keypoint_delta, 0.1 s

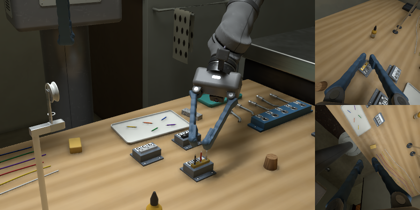R -196 220 827, 0 100 0, 17 0 -99, 29. L 94 399 690, -30 63 -71, -92 0 38, 11. Camera 482, 1 42 91, 100 -1 0

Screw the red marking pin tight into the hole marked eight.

R500500500 L479481498558522497541522515
